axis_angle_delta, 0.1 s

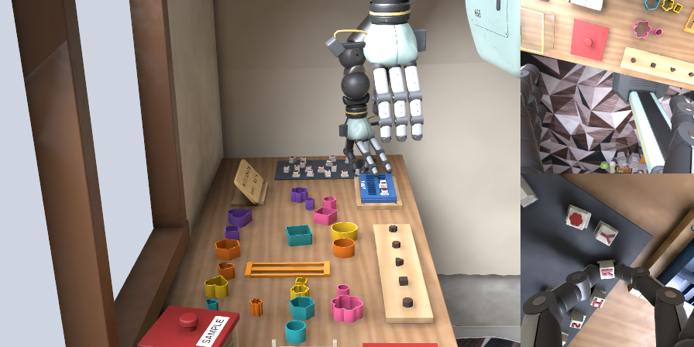R 291 -503 25, -2 4 -100, -45 89 5, 13, tips 0 -16 145, 23 102 129, 0 14 146, -23 102 129. L 417 356 409, 0 0 -100, 0 -100 0, 126, tips 0 76 145, 23 -74 147, 0 -74 147, -23 -74 147. Base. Camera 688 1465 726, -6 -94 -33, -100 8 -5

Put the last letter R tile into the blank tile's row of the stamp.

right position: 0.0 0.0 0.0; gripper: 0.0; thumb: 0.0 0.5 -0.2; index: 0.0 -0.6 0.5; middle: 0.0 -0.6 -0.3; ring: 0.0 -0.4 0.4
left position: 0.0 0.0 0.0; rotation: -0.85 0.53 0.02 0.1
base: 0.0 0.0 0.0
